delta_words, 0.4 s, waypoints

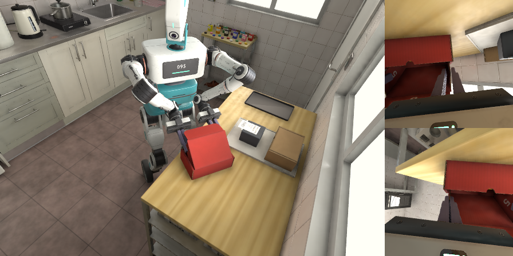R 44 824 711, 36 31 -88, 93 -6 36, 2. L 221 822 810, 44 29 -85, 88 5 48, 16. Base. Camera 932, 6 69 72, 100 -8 0

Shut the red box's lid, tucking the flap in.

R right 0 tipaway 0 open 2 L right 17 up 10 away 23 tipaway 2 ccw 9 tipright 2 B500500500
